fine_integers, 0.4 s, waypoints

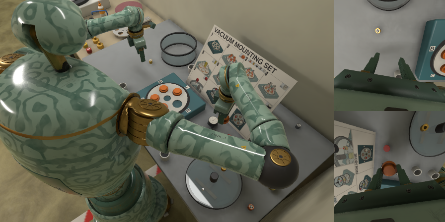R 320 -403 143, 1 -1 -100, -99 13 -1, 39. L 532 76 116, 1 0 -100, -69 -72 0, 54. Base. Camera -178 -450 842, 51 29 -81, 43 -90 -6
32038,-40255,14335,20636,-23623,238,3886,53197,7593,11583,29137,-11743,190,5381,0,0,0

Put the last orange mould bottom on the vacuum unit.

36047,-24912,14049,20677,-23683,93,2930,53224,7583,11566,29131,-11740,189,5381,1,2,-3
